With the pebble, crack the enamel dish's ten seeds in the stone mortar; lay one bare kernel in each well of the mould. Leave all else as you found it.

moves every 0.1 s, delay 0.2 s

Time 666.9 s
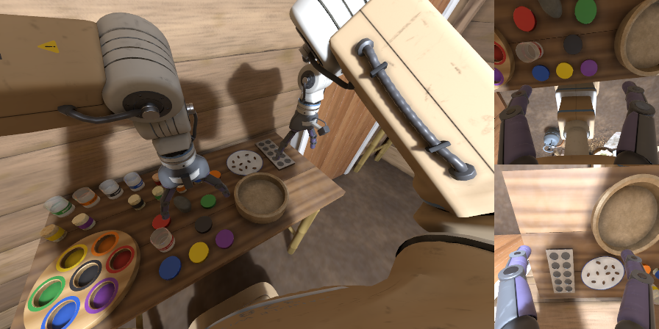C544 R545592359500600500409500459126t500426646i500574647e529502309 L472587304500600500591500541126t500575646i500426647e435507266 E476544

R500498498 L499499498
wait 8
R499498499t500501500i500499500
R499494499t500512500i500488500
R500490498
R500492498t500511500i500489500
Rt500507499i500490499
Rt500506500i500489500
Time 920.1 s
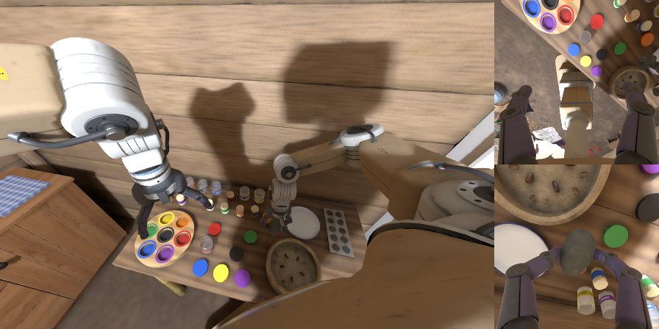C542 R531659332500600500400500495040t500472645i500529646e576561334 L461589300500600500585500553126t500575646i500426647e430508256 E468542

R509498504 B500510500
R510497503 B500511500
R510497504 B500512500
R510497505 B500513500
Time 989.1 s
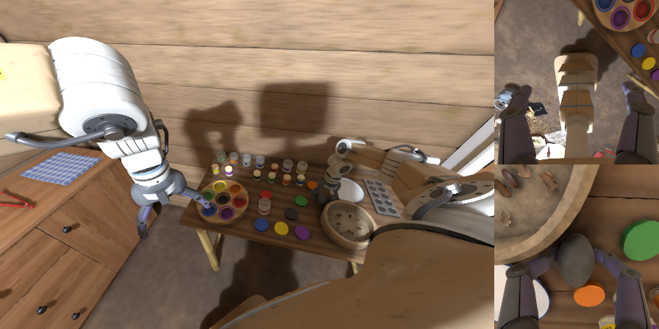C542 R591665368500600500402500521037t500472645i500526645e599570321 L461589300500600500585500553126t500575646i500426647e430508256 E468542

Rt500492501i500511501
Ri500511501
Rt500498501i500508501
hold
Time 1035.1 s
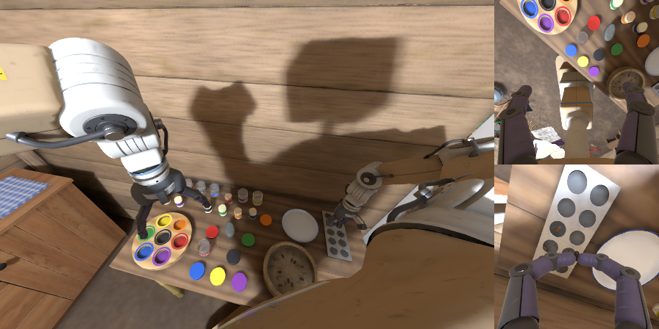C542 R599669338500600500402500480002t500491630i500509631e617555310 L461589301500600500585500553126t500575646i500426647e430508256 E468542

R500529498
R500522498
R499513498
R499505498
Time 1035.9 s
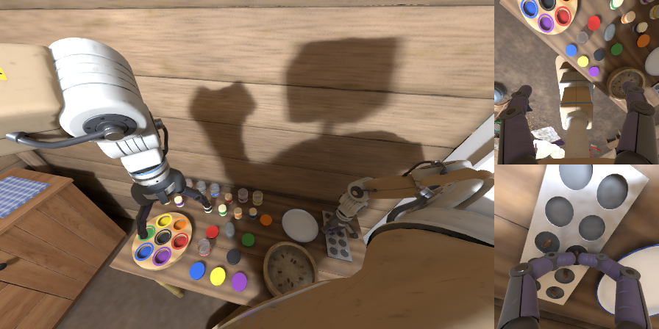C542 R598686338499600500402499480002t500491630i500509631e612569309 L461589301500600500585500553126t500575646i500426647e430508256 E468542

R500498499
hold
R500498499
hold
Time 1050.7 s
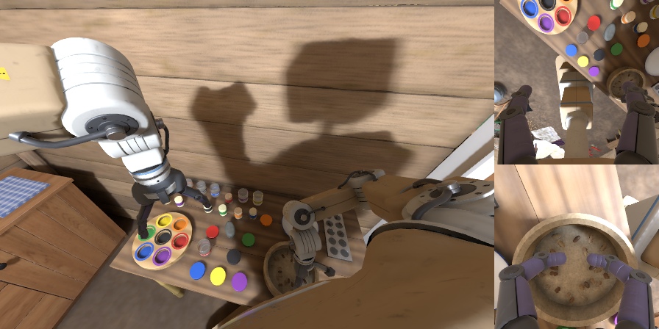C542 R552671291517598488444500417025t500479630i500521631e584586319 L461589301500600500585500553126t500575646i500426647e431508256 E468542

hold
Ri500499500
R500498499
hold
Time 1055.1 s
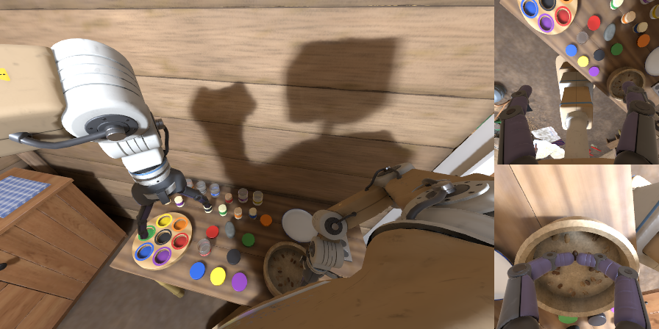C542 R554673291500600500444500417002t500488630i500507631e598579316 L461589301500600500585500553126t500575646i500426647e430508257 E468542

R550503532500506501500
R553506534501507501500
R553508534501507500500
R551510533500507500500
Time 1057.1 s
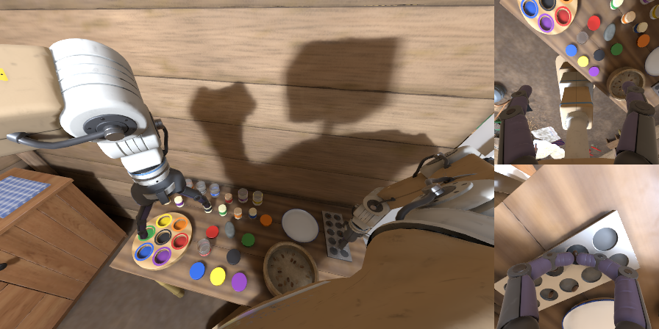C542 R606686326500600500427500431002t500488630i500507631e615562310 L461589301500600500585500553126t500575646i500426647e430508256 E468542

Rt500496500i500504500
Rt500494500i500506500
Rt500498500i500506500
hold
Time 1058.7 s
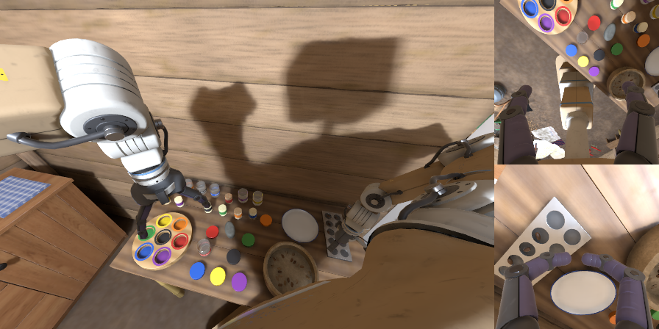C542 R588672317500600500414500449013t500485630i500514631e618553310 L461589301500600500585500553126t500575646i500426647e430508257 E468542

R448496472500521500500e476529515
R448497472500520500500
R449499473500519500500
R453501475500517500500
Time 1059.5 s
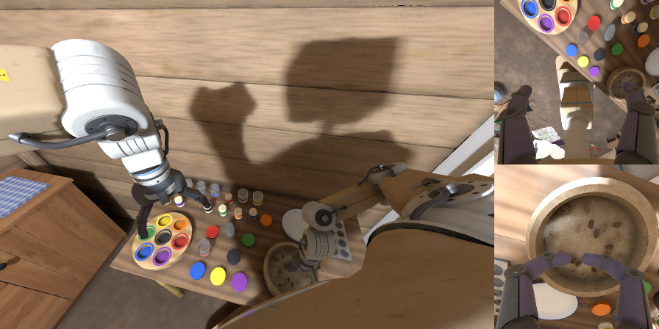C542 R549670296499600500400499498013t500485630i500514631e595580318 L461589301500600500585500553126t500575646i500426647e430508256 E468542

R491500494500502499500
hold
R500499498
hold
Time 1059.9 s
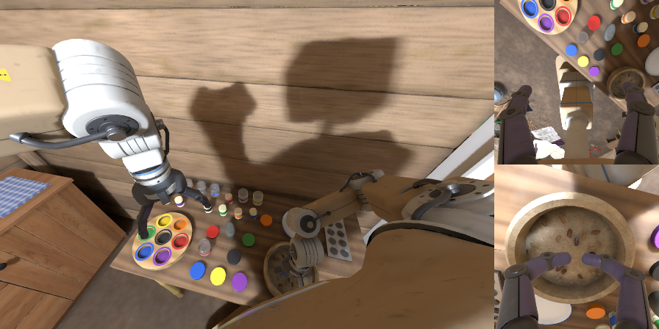C542 R540672292500600501400500505013t500485630i500514631e584586319 L461589301500600500585500553126t500575646i500426647e431508257 E468542

hold
hold
hold
R500511504499497500500
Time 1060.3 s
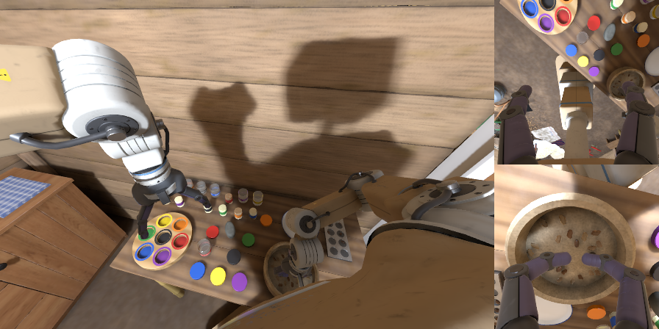C542 R540672292500600500400500505013t500485630i500514631e584586319 L461589301500600500585500553126t500575646i500426647e430508257 E468542

R499523509499494500500
R500522508
R500515503501498501500e501501499
R500507495e500502499
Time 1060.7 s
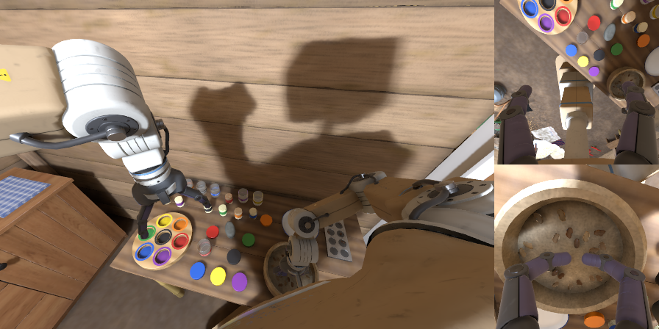C542 R541677294500600499400500501013t500485630i500514631e586587318 L461589301500600500585500553126t500575646i500426647e430508257 E468542

R499501490
R499499488
R499499490
R500499494
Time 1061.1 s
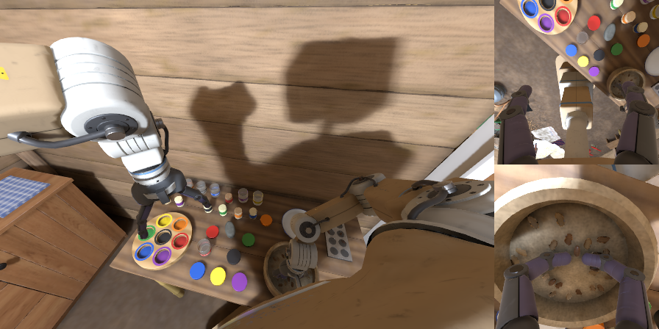C542 R540681292500600500400500499013t500485630i500514631e586588316 L461589301500600500585500553126t500575646i500426647e430508256 E468542

hold
hold
Rt500507500i500495500
hold
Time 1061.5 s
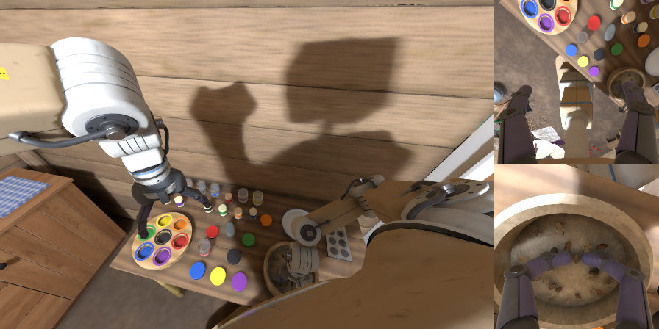C542 R540681291499600500400499499012t500485630i500514631e586589316 L461589301500600500585500553126t500575646i500426647e430508257 E468542

Ri500495500
Rt500504500i500495500
Rt500501498i500497498
Rt500503497i500494496
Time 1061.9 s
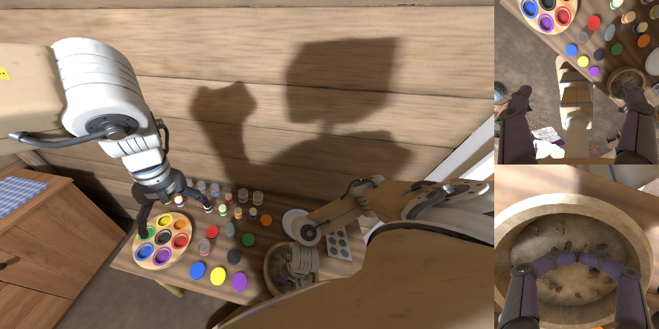C542 R540681291499600500400499499003t500491631i500511631e586589316 L461589301500600500585500553126t500575646i500426647e431508257 E468542

Rt500503497i500493496
R500495499
R500491499t500504498i500493497
R499485499i500492496
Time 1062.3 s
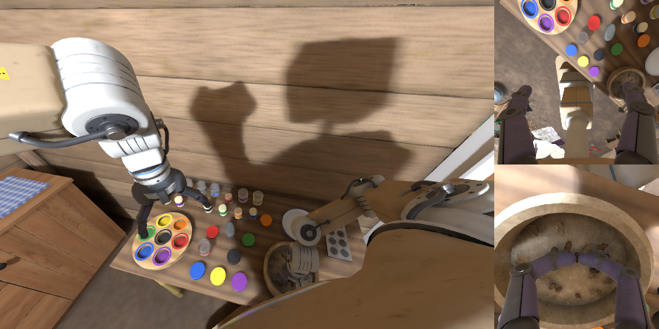C542 R540681291500600500400500499002t500491630i500510630e586589316 L461589301500600500585500553126t500575646i500426647e430508257 E468542

R499482499t500505497
R499487499
R500495498
hold
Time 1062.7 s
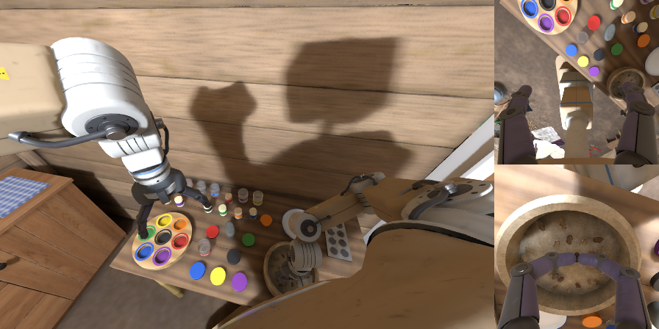C542 R540675291499600500400499499002t500491630i500509631e585587317 L461589301500600500585500553126t500575646i500426647e430508257 E468542

hold
hold
hold
hold
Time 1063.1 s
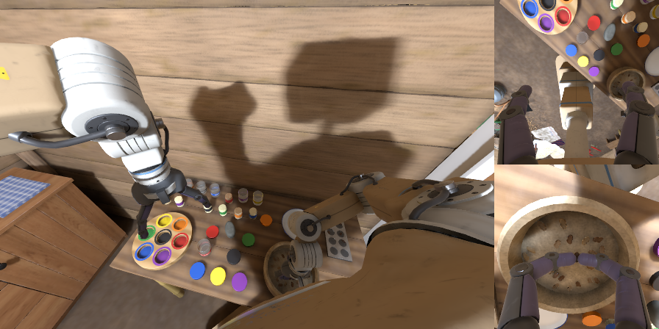C542 R541675291500600500400500499002t500491630i500509631e585587317 L461589301500600500585500553126t500575646i500426647e430508257 E468542

hold
hold
R512494506500502500500
R525490515500503500500
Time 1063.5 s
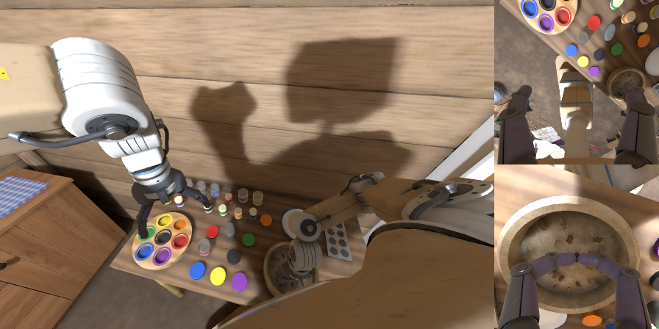C542 R540675291500600500400500499002t500491630i500509631e585587317 L461589301500600500585500553126t500575646i500426647e430508256 E468542

R538489524500505500500
R548490530500508500500
R553492533500510500500
R555496535500511500500
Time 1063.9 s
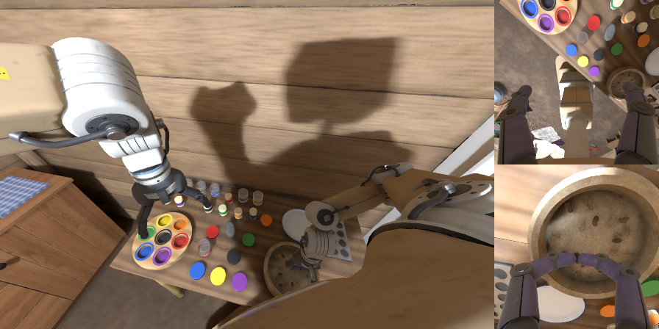C542 R553672299500600500400500505002t500491630i500509631e597579317 L461589301500600500585500553126t500575646i500426647e431508256 E468542

R554500536500511500500
R552504534500511500500
R551510533501510500500
R545516528501508500500
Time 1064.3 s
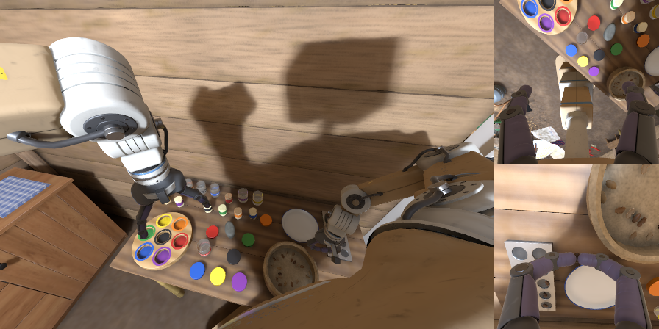C542 R577671315500600499402500522002t500491630i500509631e613561313 L461589301500600500585500553126t500575646i500426647e430508256 E468542

R535521521500506500500
R523524514500504500500
R511520506501502500500
R503514500
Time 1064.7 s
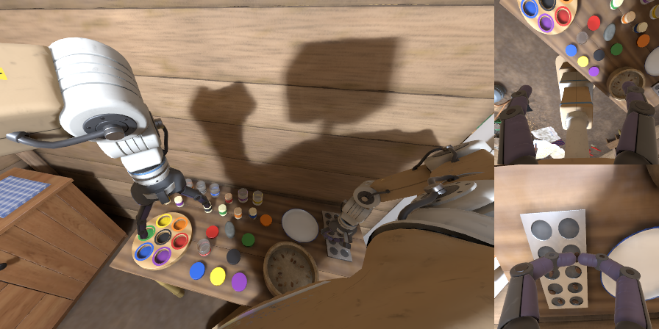C542 R593678326500600499405500532002t500491630i500509631e615559311 L461589301500600500585500553126t500575646i500426647e430508256 E468542

R500507498
hold
hold
hold
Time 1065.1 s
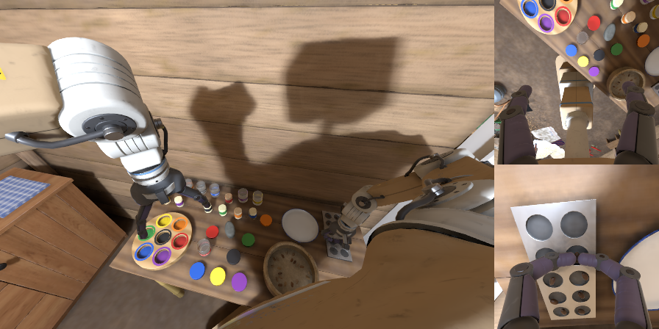C542 R596686328499600500406500533002t500491630i500509631e613564311 L461589301500600500585500553126t500575646i500426647e430508256 E468542

hold
hold
Ri500493496
Rt500502499i500497499
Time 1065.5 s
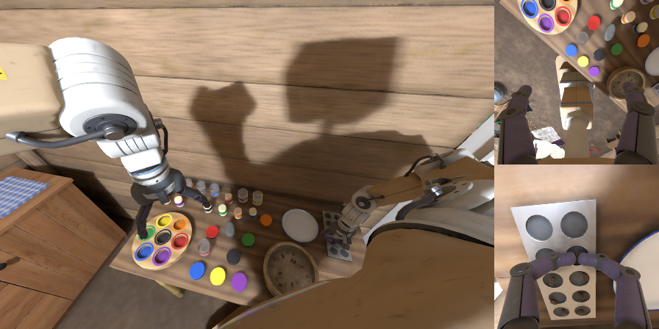C542 R596686327500600500406500533002t500491630i500509631e613564311 L461589301500600500585500553126t500575646i500426647e430508256 E468542

Rt500499500i500501500
Rt500497500i500503500
Rt500495500i500505500
Rt500495500
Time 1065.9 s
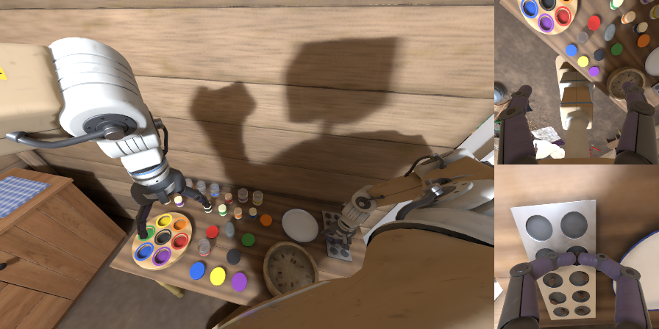C542 R596686327500600500406500533002t500491630i500510631e613564311 L461589301500600500585500553126t500575646i500426647e430508256 E468542

Ri500503500
hold
hold
hold
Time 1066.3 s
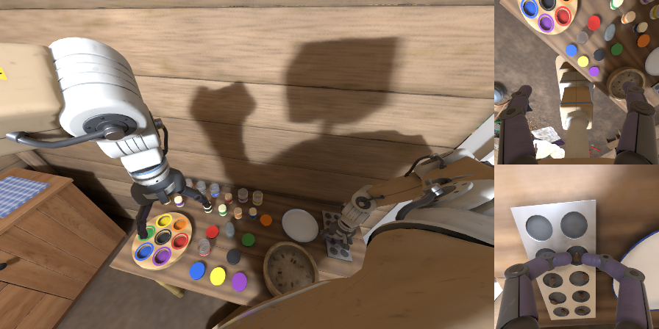C542 R596686327500600500406500533012t500485630i500514631e613564311 L461589301500600500585500553126t500575646i500426647e430508256 E468542

R499496499
R497487497
R492478495500502500500
R478474489500505500500
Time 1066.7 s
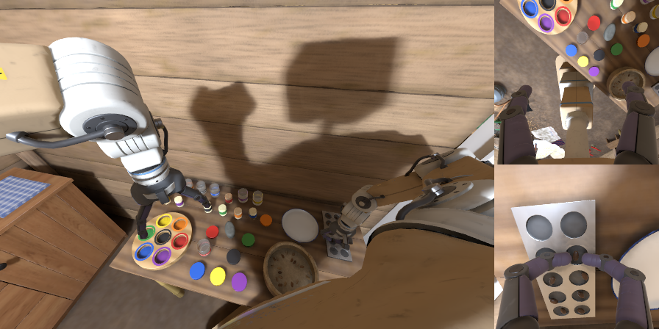C542 R596685327500600500406500533012t500485630i500514631e613564311 L461589301500600500585500553126t500575646i500426647e430508256 E468542

R463475481500508500500
R453481476500510500500e493503507
R448487475500512500500
R446492474500513500500
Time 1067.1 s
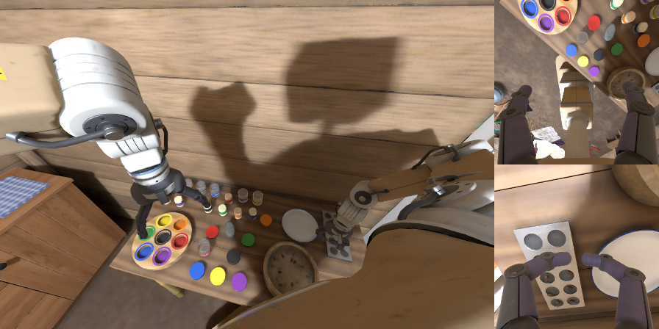C542 R584675322500600500409500542012t500485630i500514631e615558311 L461589301500600500585500553126t500575646i500426647e430508256 E468542

R448495474500513500500
R454496477500510500500
R460497480499508500500
R468498483499506500500
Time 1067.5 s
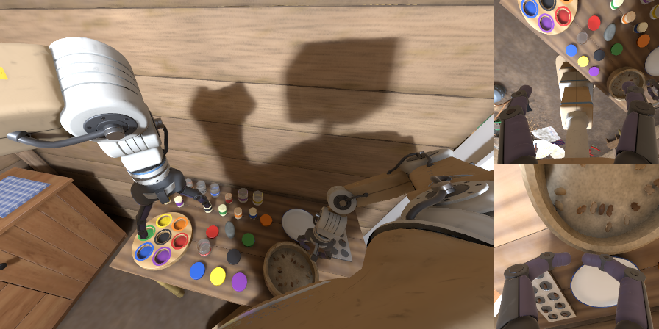C542 R562672311500600501418499558012t500485630i500514631e608567315 L461589301500600500585500553126t500575646i500426647e430508256 E468542

R477498488500504500500
R488499493
R496499496
hold
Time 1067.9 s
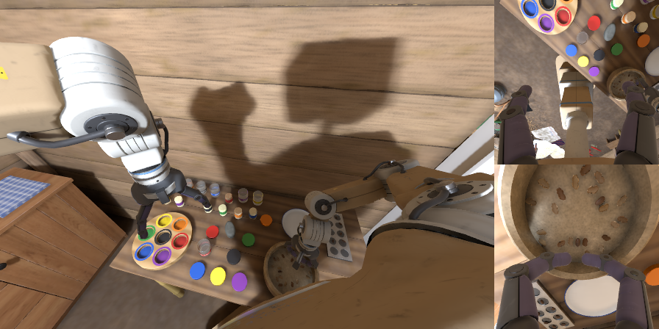C542 R550671305499600500423500564012t500485630i500514631e598576318 L461589301500600500585500553126t500575646i500426647e430508256 E468542

hold
hold
hold
hold
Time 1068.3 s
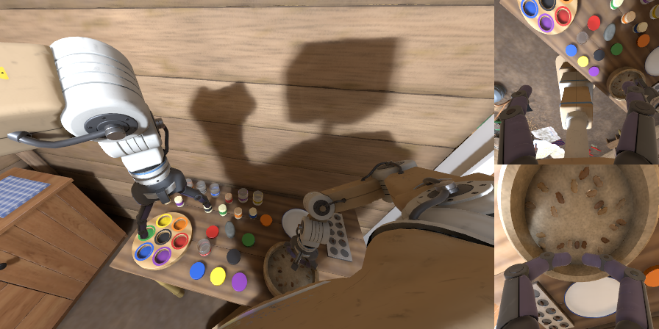C542 R549671305500600500423500564012t500485630i500514631e597577318 L461589301500600500585500553126t500575646i500426647e430508256 E468542

hold
hold
R494511493500501500500
R489522489500502500500
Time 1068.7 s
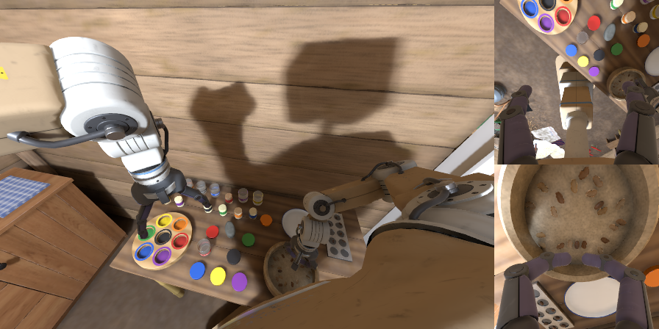C542 R549671305500600500423500564012t500485630i500514631e597577318 L461589301500600500585500553126t500575646i500426647e430508256 E468542

R491521491
R496515495
R502508501
R506502505
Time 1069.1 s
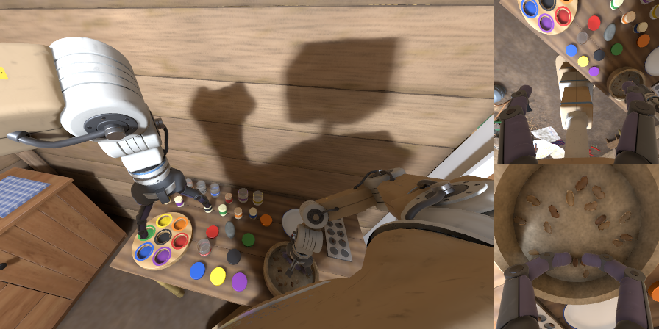C542 R546680302500600500424500565012t500485630i500514631e594582317 L461589301500600500585500553126t500575646i500426647e430508256 E468542

R506499506e503493503
R505499505
R503499503
hold
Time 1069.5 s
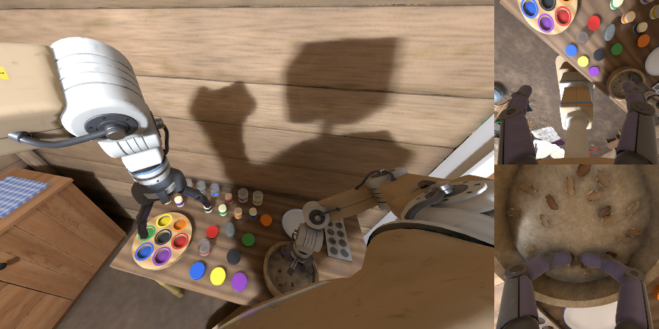C542 R548682304500600500424500565012t500485630i500514631e595582316 L461589301500600500585500553126t500575646i500426647e430508256 E468542

R500498499
Rt500506500i500495500
hold
Ri500495500
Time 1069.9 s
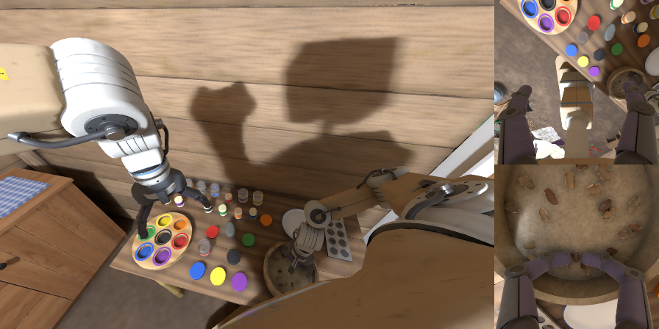C542 R549682305500600500424500565012t500485630i500514631e595581317 L461589301500600500585500553126t500575646i500426647e430508256 E468542

Rt500504500i500495500
Rt500500499i500497498
Rt500502498i500494497
Rt500503498i500493496
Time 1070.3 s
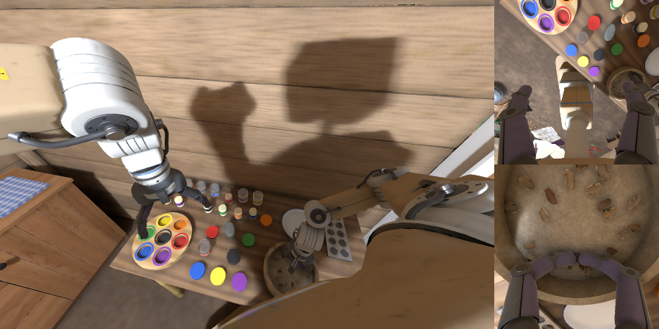C542 R549681305500600500424500565003t500491630i500510631e595581317 L461589301500600500585500553126t500575646i500426647e430508256 E468542

R500495499
R500491499t500504498
R499485499i500493496
R500482499t500505497i500492496
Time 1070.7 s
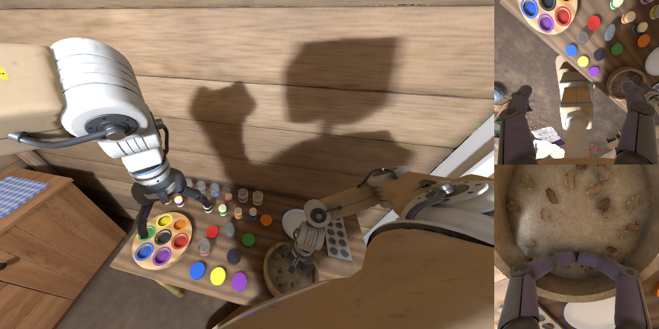C542 R549680305500600500424500565002t500490630i500509631e595581317 L461589301500600500585500553126t500575646i500426647e430508256 E468542

R500487499
hold
hold
hold
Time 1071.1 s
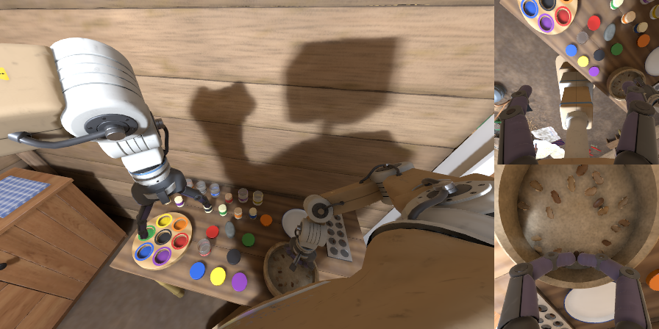C542 R549675305499600500424500565002t500490630i500509631e596578318 L461589301500600500585500553126t500575646i500426647e430508256 E468542

hold
R511494500500496500500
R525489503500490500500
R539488505500481500500
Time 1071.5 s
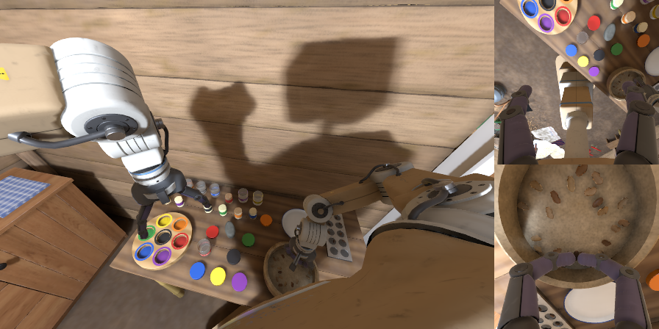C542 R550675305499600500423500564002t500490630i500509631e596578318 L461589301500600500585500553126t500575646i500426647e430508256 E468542

R549489507500473500500
R556493509501467500500
R556497509501463500500
R556501509500462500500
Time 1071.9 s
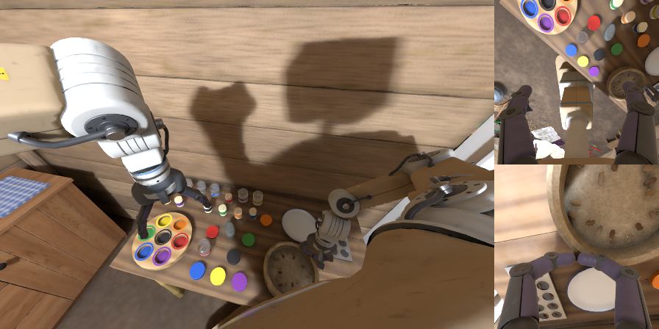C542 R568671308500600500407500537002t500490630i500509631e609567315 L461589301500600500585500553126t500575646i500426647e430508256 E468542

R555505509500462500500
R550512509500467500500
R543518507501473500500
R532522504501480500500
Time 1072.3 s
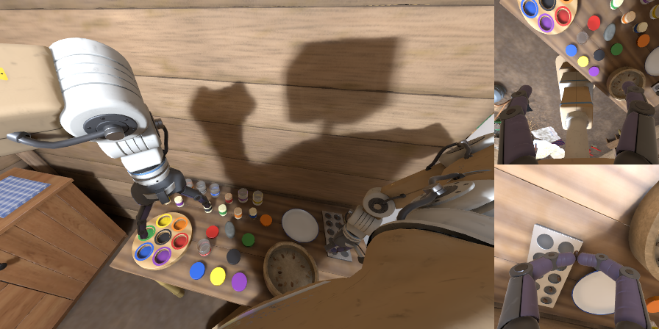C542 R592673313500600500402500483002t500490630i500509631e618553309 L461589301500600500585500553126t500575646i500426647e430508257 E468542

R519523501500487500500
R508518500500494500500
R502513499
R499506498501500499500
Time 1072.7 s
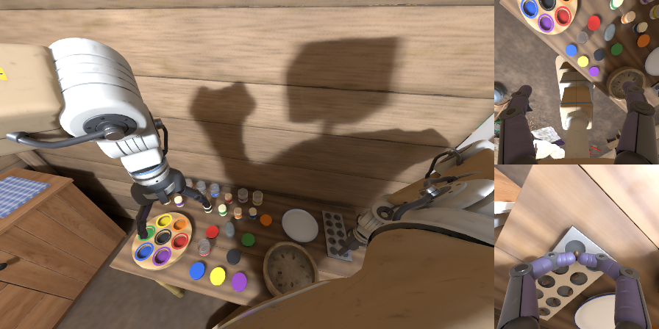C542 R604683315499600499409499458002t500490630i500509631e618557308 L461589301500600500585500553126t500575646i500426647e429508256 E468542

hold
hold
R499498499500500500500
Ri500491495
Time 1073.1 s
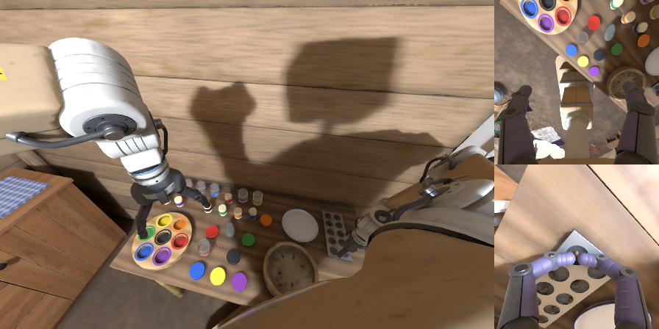C542 R604686315500600500410500457002t500490630i500509631e617561308 L461589301500600500585500553126t500575646i500426647e430508256 E468542

hold
hold
Rt500504498i500494497
Rt500501499i500499499
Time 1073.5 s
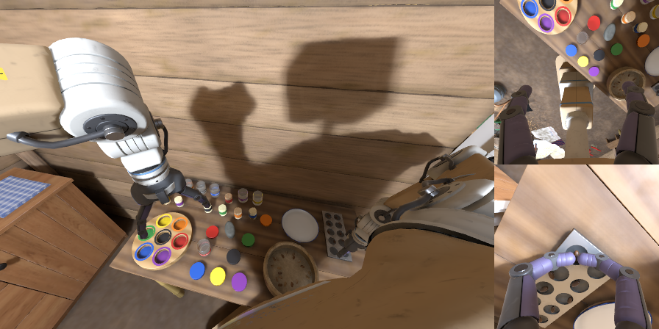C542 R604686315500600500410500457002t500490630i500509631e617561308 L461589301500600500585500553126t500575646i500426647e430508256 E468542

Rt500498500i500502500
Rt500496500i500504500
Rt500494500i500505500
Rt500496500i500505500
